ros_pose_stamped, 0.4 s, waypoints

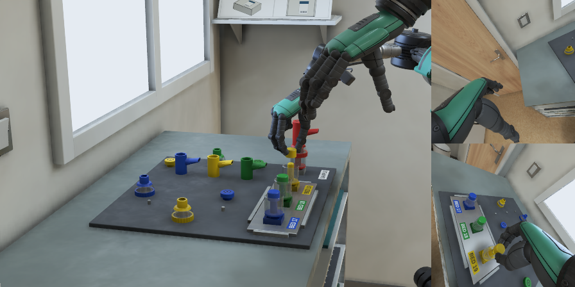R 399 -270 116, 0 0 -100, 95 30 0, 18, tips 16 31 124, 23 65 125, 6 62 126, -10 42 56, -22 42 51. L 422 265 336, -1 0 -100, -100 -3 1, 96, tips 15 12 123, 21 -106 124, 4 -106 125, -13 -107 122, -28 -104 102. Base. Camera 678 1174 553, -7 -96 -28, -100 8 -2
right_pose: {position: {x: 0.3987, y: -0.2696, z: 0.1164}, orientation: {x: 0.590, y: 0.807, z: 0.000, w: 0.002}}
right_gripper: {position: 0.0176}
right_thumb: {thumb_x: 0.0157, thumb_y: 0.0309, thumb_z: 0.1245}
right_index: {index_x: 0.0235, index_y: 0.0648, index_z: 0.1250}
right_middle: {middle_x: 0.0062, middle_y: 0.0623, middle_z: 0.1255}
right_ring: {ring_x: -0.0105, ring_y: 0.0422, ring_z: 0.0562}
right_little: {little_x: -0.0221, little_y: 0.0421, little_z: 0.0509}
left_pose: {position: {x: 0.4217, y: 0.2654, z: 0.3359}, orientation: {x: 0.718, y: -0.696, z: -0.003, w: 0.003}}
left_gripper: {position: 0.0960}
left_thumb: {thumb_x: 0.0151, thumb_y: 0.0120, thumb_z: 0.1231}
left_index: {index_x: 0.0211, index_y: -0.1057, index_z: 0.1242}
left_middle: {middle_x: 0.0040, middle_y: -0.1062, middle_z: 0.1253}
left_ring: {ring_x: -0.0125, ring_y: -0.1069, ring_z: 0.1216}
left_little: {little_x: -0.0281, little_y: -0.1044, little_z: 0.1022}
base: {forward: 0.0000, left: 0.0000, turn_left: 0.000}

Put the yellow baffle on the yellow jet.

right_pose: {position: {x: 0.3981, y: -0.2707, z: 0.0904}, orientation: {x: 0.591, y: 0.807, z: 0.000, w: 0.002}}
right_gripper: {position: 0.0029}
right_thumb: {thumb_x: 0.0147, thumb_y: 0.0429, thumb_z: 0.1215}
right_index: {index_x: 0.0226, index_y: 0.0593, index_z: 0.1235}
right_middle: {middle_x: 0.0059, middle_y: 0.0559, middle_z: 0.1227}
right_ring: {ring_x: -0.0105, ring_y: 0.0432, ring_z: 0.0552}
right_little: {little_x: -0.0217, little_y: 0.0421, little_z: 0.0507}
left_pose: {position: {x: 0.4218, y: 0.2653, z: 0.3359}, orientation: {x: 0.718, y: -0.696, z: -0.003, w: 0.003}}
base: {forward: 0.0001, left: 0.0000, turn_left: 0.000}
